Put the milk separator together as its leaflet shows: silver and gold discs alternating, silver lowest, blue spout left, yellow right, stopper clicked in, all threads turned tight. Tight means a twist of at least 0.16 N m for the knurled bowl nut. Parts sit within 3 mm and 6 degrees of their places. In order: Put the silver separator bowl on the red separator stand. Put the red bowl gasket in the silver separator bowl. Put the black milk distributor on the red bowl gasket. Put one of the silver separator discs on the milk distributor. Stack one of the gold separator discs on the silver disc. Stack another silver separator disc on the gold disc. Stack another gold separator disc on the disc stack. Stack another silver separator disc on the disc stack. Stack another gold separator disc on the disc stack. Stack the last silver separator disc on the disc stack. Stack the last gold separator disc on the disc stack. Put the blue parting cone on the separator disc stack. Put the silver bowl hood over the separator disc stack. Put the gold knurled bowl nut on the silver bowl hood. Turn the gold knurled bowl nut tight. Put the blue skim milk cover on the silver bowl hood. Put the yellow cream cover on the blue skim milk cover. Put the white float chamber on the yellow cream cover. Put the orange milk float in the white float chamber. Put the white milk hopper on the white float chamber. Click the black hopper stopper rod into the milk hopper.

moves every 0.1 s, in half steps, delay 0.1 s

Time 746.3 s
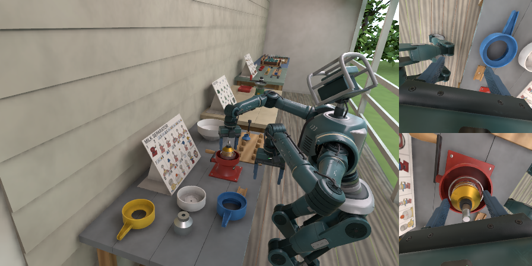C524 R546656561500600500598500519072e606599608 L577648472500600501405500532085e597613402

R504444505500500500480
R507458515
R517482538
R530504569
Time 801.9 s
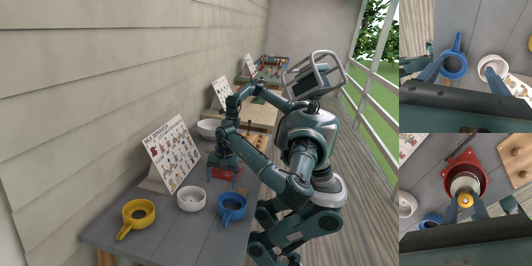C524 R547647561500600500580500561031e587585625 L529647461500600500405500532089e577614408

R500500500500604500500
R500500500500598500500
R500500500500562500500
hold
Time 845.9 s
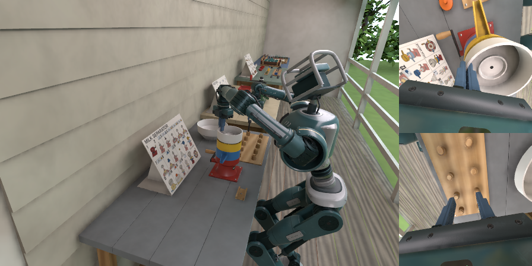C524 R595648650500600500405500532044e666614662 L536638573500600500566500424002e547575499

L500510500499500498500
hold
hold
L500502500500500500517
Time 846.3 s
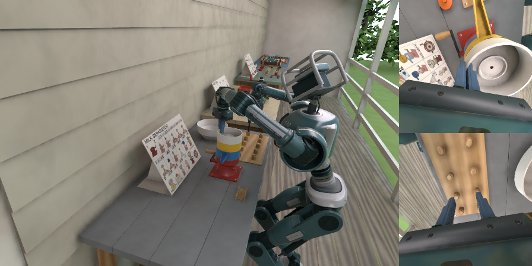C524 R595648650500600500405500532044e666614662 L536639573500600499566499425002e547575500

hold
hold
hold
R496502498500500500490 L500496500
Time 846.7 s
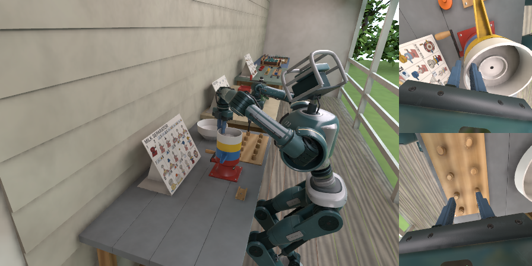C524 R595648650500600500405500532044e666614662 L536639573500600499566499425019e547575500

R474516482 L500472500e510484497
R452532465 L500448497
R437542454 L499450490
R429544451 L499464477
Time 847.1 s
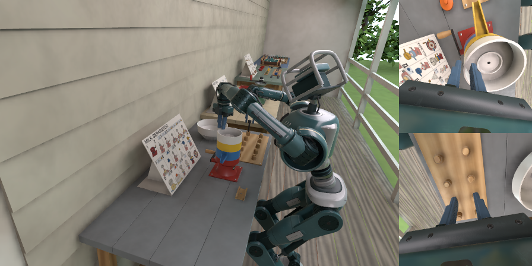C524 R586654643500600500405500532034e657614664 L536631572500600499566499425019e549572499

R427546449 L495478449
R427546449 L495490420
R427546449 L493496403e496486403
R429546451 L492498399e502490401
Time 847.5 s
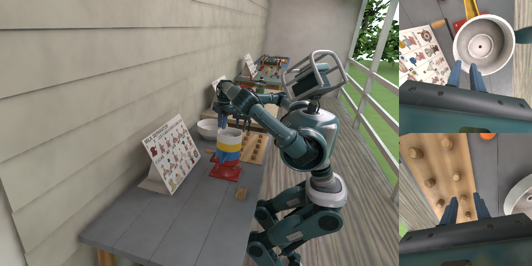C524 R570664632501600500405501532034e637615664 L535628556500600499566500425019e548569483

R429546451 L494500397500500500500e503500400
R429548451501500502500 L492500399e508508401
R429546451 L492500399e513512405
R429546451e423514469 L495500399e517516406
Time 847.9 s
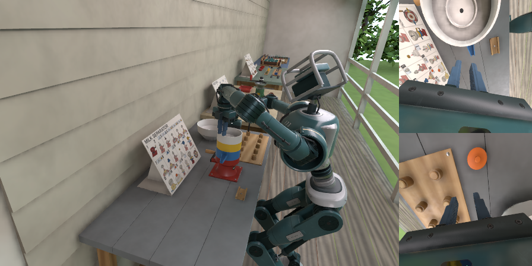C524 R552676619501600500405501532034e619619659 L534628531500600500566500424019e550570461

R434542454e429512466 L494500397e520522407
R445536460 L492500399e525526410
R466520476 L492500399e529532411
R489506493 L492498399e533538416
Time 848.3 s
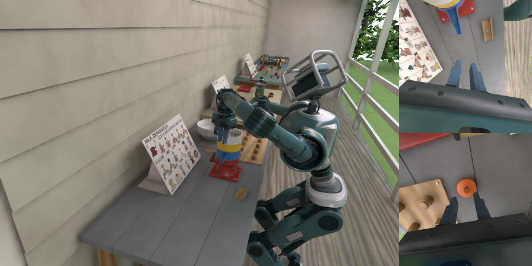C524 R543682612501600500405501532034e606622652 L532628512500600500566500424019e555576440

L495500399e536544419
L493500400500500500500e538548425
L492500399e541552431
L491500397e542556438
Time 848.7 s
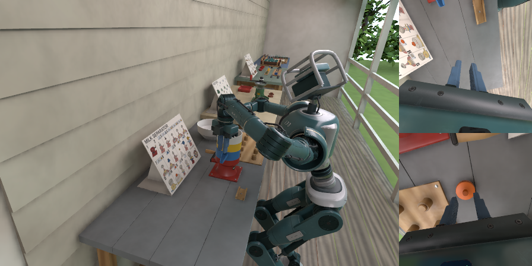C524 R542682612500600500405500532034e606622653 L531628487500600501565501424019e564587423

L492500399
L492500399
L493498403
L495498417
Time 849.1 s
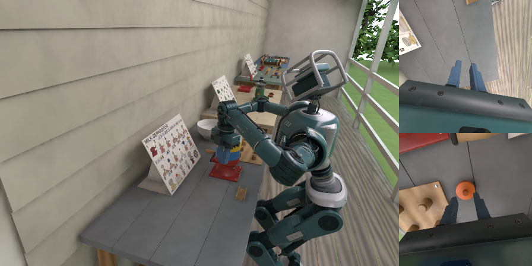C524 R543682612500600500405500532034e606622653 L530628468500600501565501424019e573601412

L495500451
L497500484
L499498498
hold
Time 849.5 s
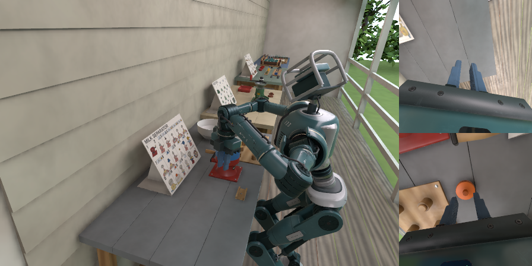C524 R543682613500600500405500532034e606622653 L529628461500600500565501424019e575604410

hold
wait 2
L497498500
hold
hold
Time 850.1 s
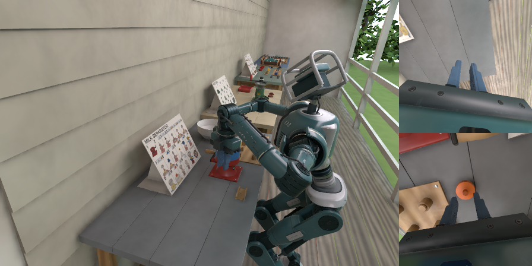C524 R542682613500600500405500532034e606622653 L529628461500600500565500424019e575604410

hold
R499520498
R497538497
R499538498
R500526500
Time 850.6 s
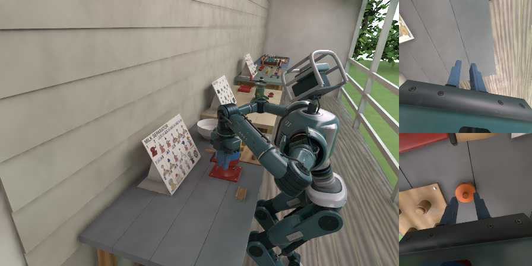C524 R542687612500600500405500532034e606624652 L529628461500600500565500424019e575604410

R500514500
hold
hold
R502500499500500500466
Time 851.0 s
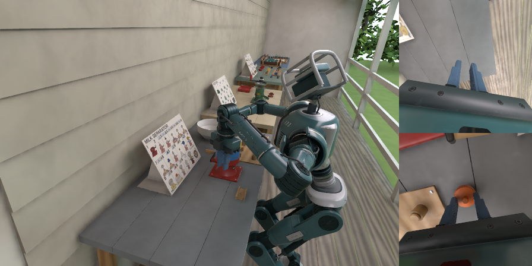C524 R542690612500600500405500532034e606625652 L529628461500600500565500424019e575604410

hold
R500500500
hold
hold
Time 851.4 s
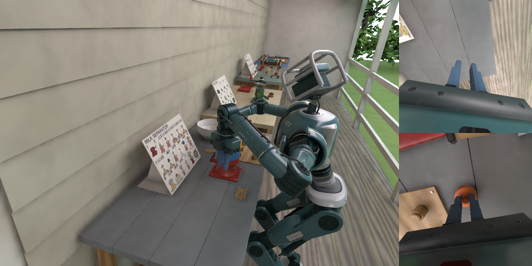C524 R542690612500600500405500532013e606625652 L529628461500600500565500424019e575604410

hold
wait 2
R500466500
R500432497
R501410492
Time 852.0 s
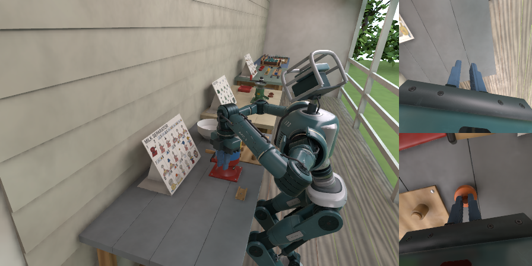C524 R542685612500600500405500532012e606622652 L529628461500600500565500424019e575604410

R501400486
R502394480500500500500
R503396476
R502398475
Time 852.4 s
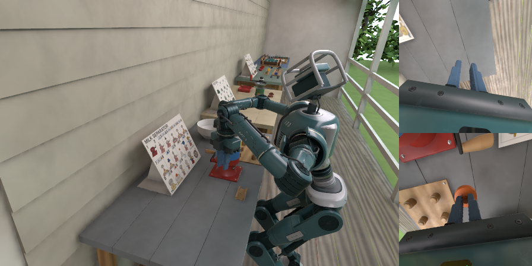C524 R543663609500600500405500533012e604613651 L529628461500600500565500424019e575604410

R501396473e483446483
R502398469e483442480
R504402462e486428475
R505410448e487416466
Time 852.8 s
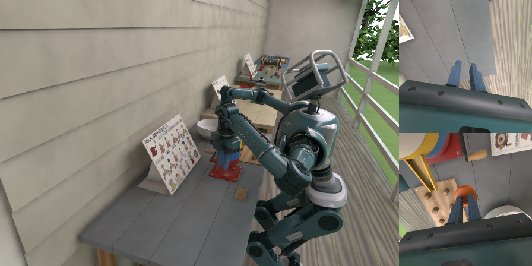C524 R543640602500600500405500532012e601600647 L529628461500600500565500424019e575604410

R505422432e480430459
R505448417e471454454 L500500500
R506474403
R508490396
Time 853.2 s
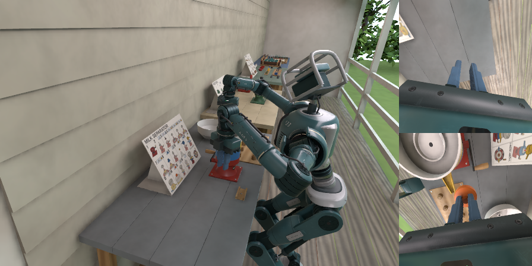C524 R545626586500600501405500532012e594588637 L529628461500600500565500424019e575604410

R508496396
R507500407
R506500424
R502500456
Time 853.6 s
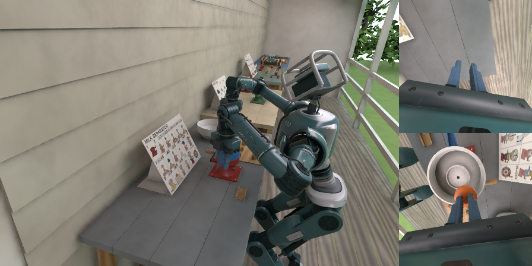C524 R547625564500600501405500532012e587585625 L529628461500600500565500424019e575604410

R501500486498500501500
hold
hold
R499518498
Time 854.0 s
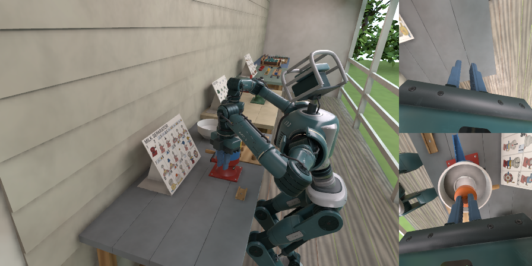C524 R547625561500600500405500533012e586585624 L529628462500600500565500424019e575604410

R499536496
R499546498
R500548500
R500538500
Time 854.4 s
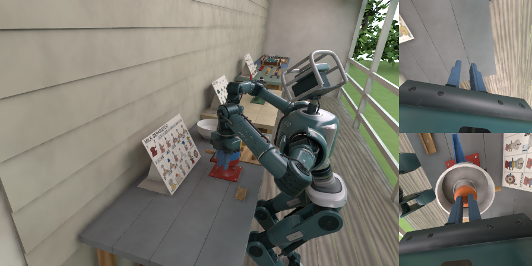C524 R547633560500600500405500532012e585589625 L529628461500600500565500424019e575604410

R500524500
R500512500
hold
hold
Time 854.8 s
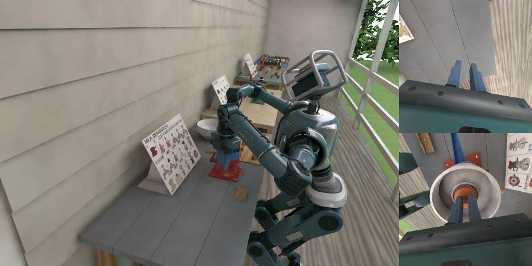C524 R547637560500600500405500532012e584591625 L529628461500600500565500424019e575604410

R500502500500500500516
hold
hold
hold
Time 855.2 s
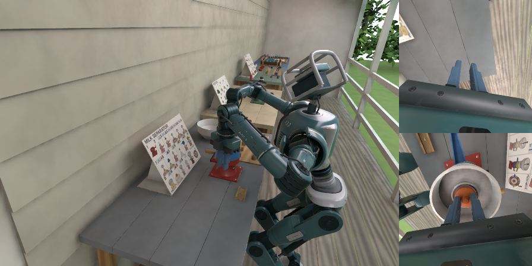C524 R547637560500600500405500532028e584591625 L529628461500600500565500424019e575604410

hold
hold
R500482500
R500452500
R500442506500502500503
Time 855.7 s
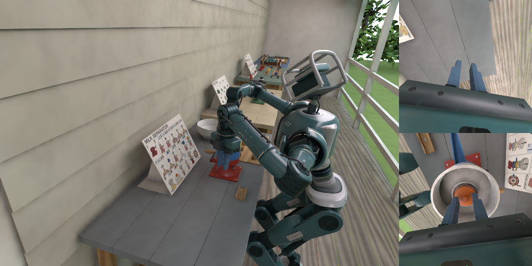C524 R547633560500600500405500533028e585589625 L529628461500600500565500424019e575604410

R502454517501506502500e514474504
R501470544501508502500e524482525
R500484577501512502500e536496548
R501496599501514502500
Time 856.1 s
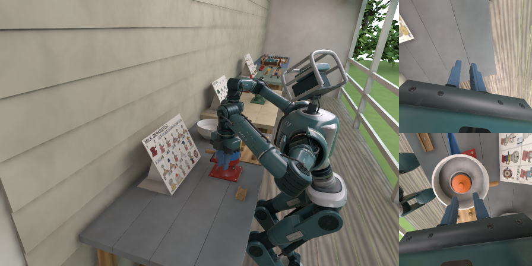C524 R547625570499600501408499538031e590586630 L529628461500600500565500424019e575604410

R503502608503514503500
R503508608503514503500
R502516607501516502500
R502526604501516502500
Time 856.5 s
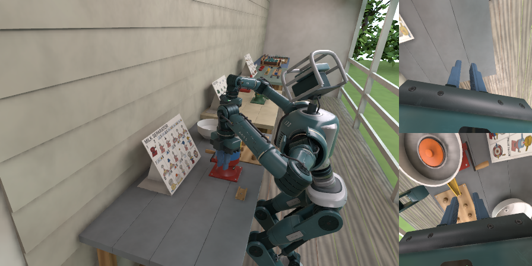C524 R547627594497600502413496549031e601590644 L529628461500600500565500424019e575604410

R502534601503514503500
R501542599503514503500
R501550597503516503500e550526536
R501556594503516503500
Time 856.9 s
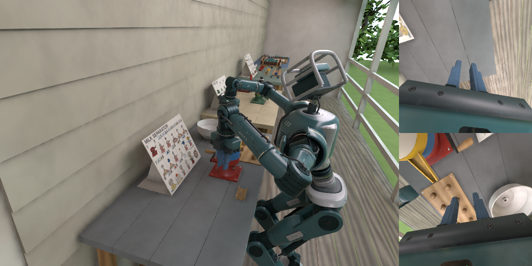C524 R547636616495600504419494558031e612597654 L529628461500600500565500424019e575604410

R503556592503514503500
R503558592504514502500
R502558591504514502500
R502558591503514503500
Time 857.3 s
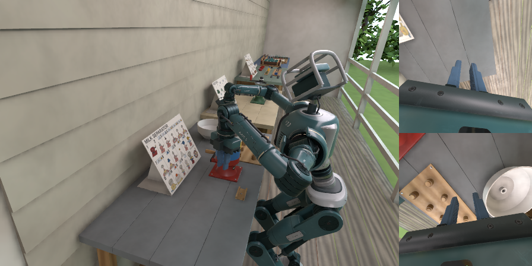C524 R547649636494600506426491567031e621604659 L529628461500600500565500424019e575604410

R503560590503514503500
R502556585503514503500
R501550578501512502500
R500536555501510502500
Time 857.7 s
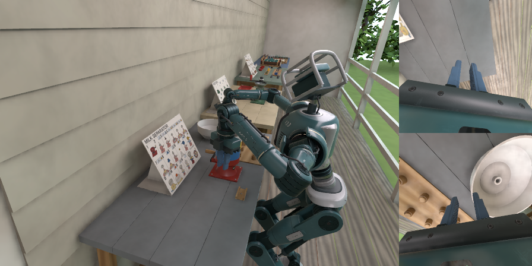C524 R548662657493599508434489574031e626609661 L529628461500600500565500424019e575604410

R501516526
hold
hold
hold
hold
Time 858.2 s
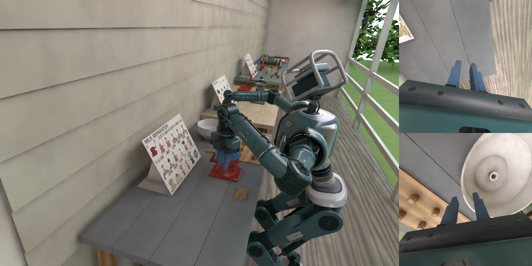C524 R548663658493599509435488575031e627610662 L529628461500600500565500424019e575604410

R497522497
R495546497e494510500
R494558500e493508498
R497556500e497514500
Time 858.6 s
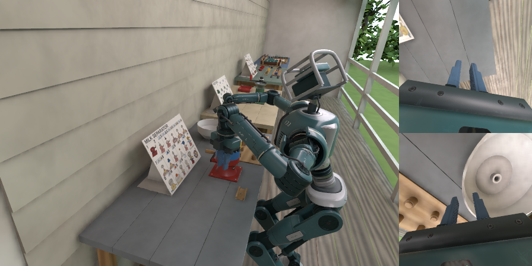C524 R547671658493599509435489575031e626612661 L529628461500600500565500424019e575604410

R500544500
R500528500
R501516502
hold
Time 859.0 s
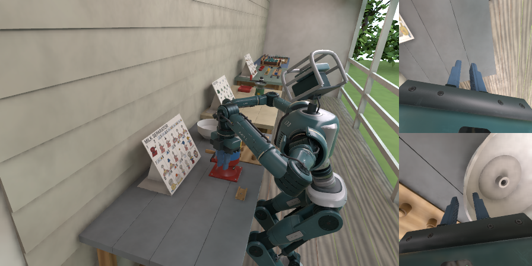C524 R547678658493599509435489575031e626614661 L529628461500600500565500424019e575604410

R500500500
R500500500500500500469
hold
hold
hold
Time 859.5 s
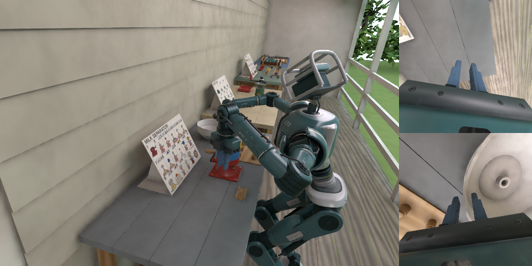C524 R547679658493599509435489575017e626614661 L529628461500600500565500424019e575604410

hold
hold
hold
hold
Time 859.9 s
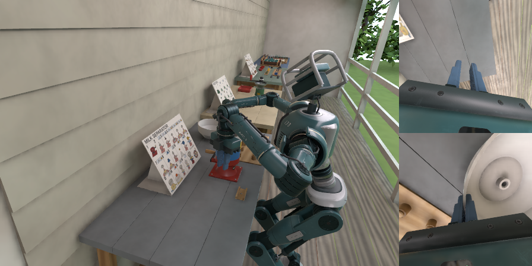C524 R547679658493599508435489575003e625614661 L529628461500600500565500424019e575604410

R499468498
R499436496501498502500
R494414481503492503500
R493410461503486503500
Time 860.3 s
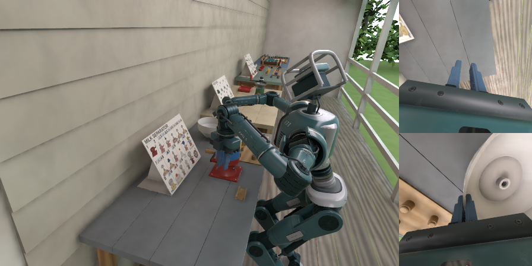C524 R547670657493599508434490575003e626611661 L529628462500600500565500424019e575604410

R486420438501478502500
R483434422503470500500
R482442415503468500500e469468485
R482442415501468502500
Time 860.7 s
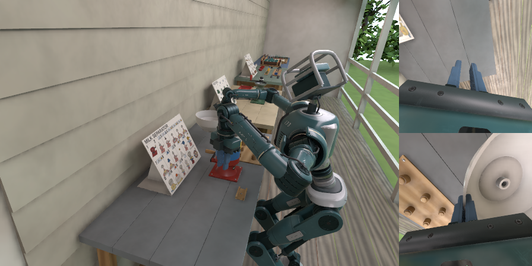C524 R544654642492599507421489561003e620605659 L529628461500600500565500424019e575604410

R482442415501468502500
R482442415501466502500
R482442415501466504500
R482442415501466504500
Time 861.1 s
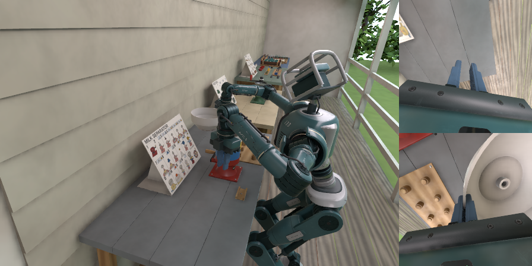C524 R540640621490599504407489536003e611599654 L529628461500600500565500424019e575604410

R484442414501468502500
R482442415501468502500
R482442415500468503500e458464457
R482442415500468503500e460464453
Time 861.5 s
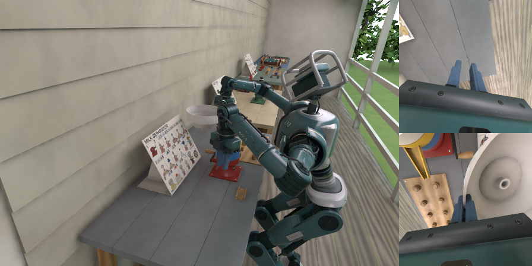C524 R537629605490599502402490515003e601592645 L529628461500600500565500424019e575604410

R484442414501468504500e461464449
R482442415501468504500
R485446421500470503500
R487454432500476503500
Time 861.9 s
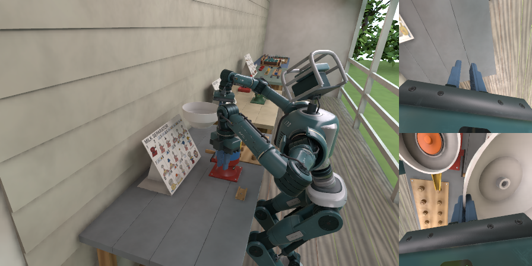C524 R533616584490599500401490487003e592585632 L529628461500600500565500424019e575604410

R492472460500486503500
R497488487
hold
hold
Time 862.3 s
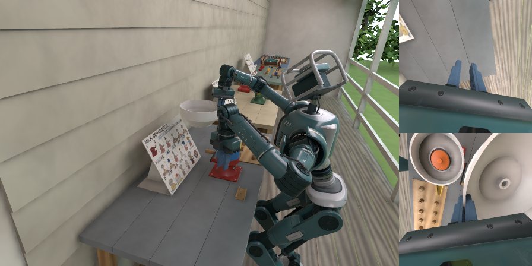C524 R532612579490599499402490481003e590583628 L529628461500600500565500424019e575604410

R528500489500500506500e523480515
R558500479e531474521
R576498475e531482524
R576500472498500501500e525488520
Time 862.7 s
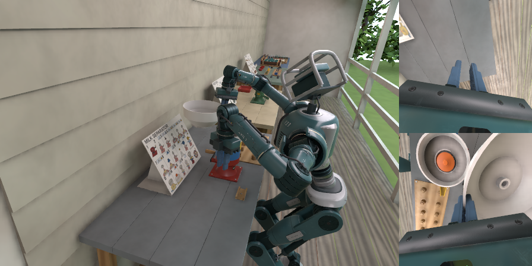C524 R541613576488599499403488481003e595580632 L529628461500600500565500424019e575604410

R577502470e524488516
R580500471
R580500471
R577500470
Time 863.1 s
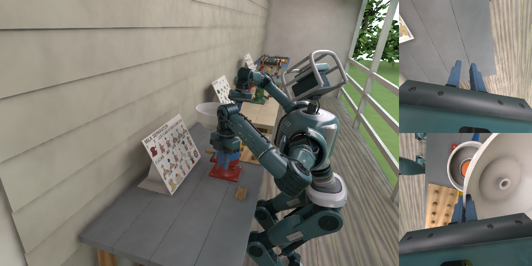C524 R558613570488599499402488481003e600577635 L529628461500600500565500424019e575604410

R567500474
R554504480
R532510488
R512518495
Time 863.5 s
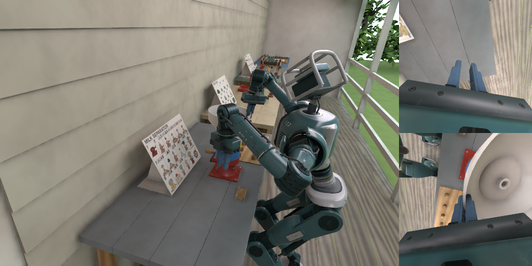C524 R572615565489599499402489481003e602576635 L529628461500600500565500424019e575604410

R502522499
R500520500e500504503
R500512500e501500502
Re502498499
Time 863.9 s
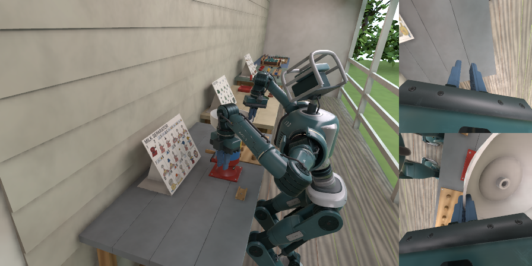C524 R573619564488599498402488481003e602577636 L529628461500600500565500424019e575604410

hold
hold
R500498500500500503500
hold
hold
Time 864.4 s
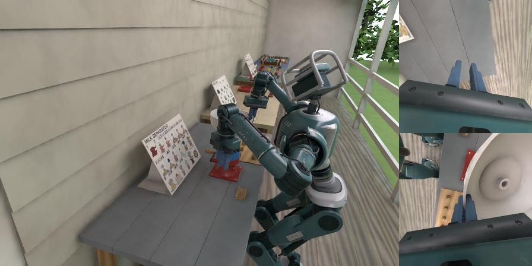C524 R573619564488599498403488481003e602576636 L529628461500600500565500424019e575604410

hold
R500500500500500500523
hold
hold
hold
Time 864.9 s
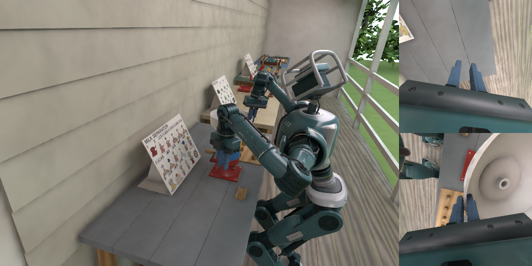C524 R573619564488599498402488481017e602576636 L529628461500600500565500424019e575604410

hold
hold
R500498500
R498478501502500499500
R497452503502500499520
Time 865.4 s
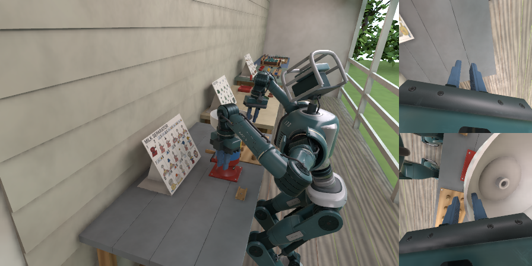C524 R573618564488599499403488481026e602576636 L529628461500600500565500424019e575604410

R502442517499500498500
R508446538
R513462565497500497500
R519484587e554524557
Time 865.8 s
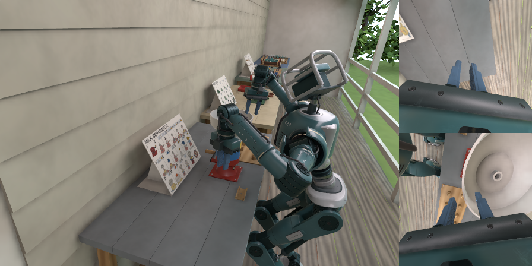C524 R574606570489599498402489481046e608575640 L529628461500600500565500424019e575604410

R521500598497500497500e575524562
R522506600497500497500e581526557
R522512597496500495500e571540552
R522518597e564550548
